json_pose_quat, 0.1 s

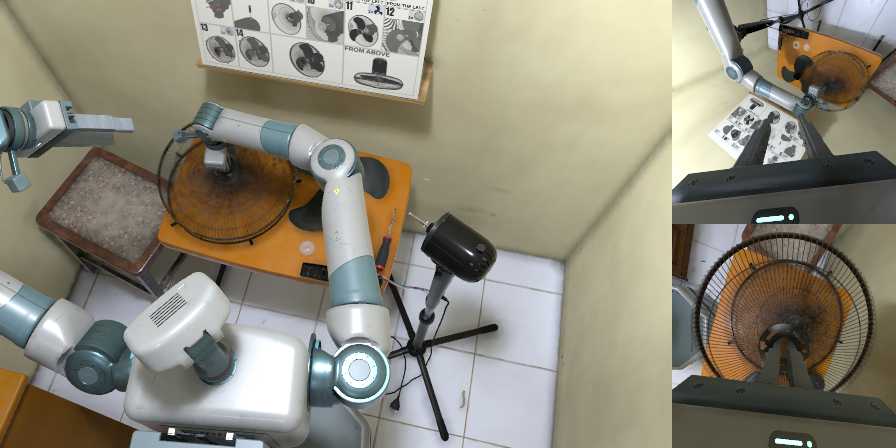R 670 161 848, 13 8 -99, 99 2 13, 13. L 429 222 1355, 49 -50 -71, -8 78 -61, 50. Base. Camera -163 -246 2259, 43 6 -90, 8 -100 -3
{"right": {"position": [0.670, 0.161, 0.848], "rotation": [0.019, 0.696, 0.714, 0.074], "gripper": 0.013}, "left": {"position": [0.429, 0.222, 1.355], "rotation": [0.229, -0.121, 0.916, -0.305], "gripper": 0.050}, "base": [0.000, 0.000, 0.000]}

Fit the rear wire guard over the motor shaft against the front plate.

{"right": {"position": [0.669, 0.160, 0.853], "rotation": [0.019, 0.696, 0.714, 0.075], "gripper": 0.022}}
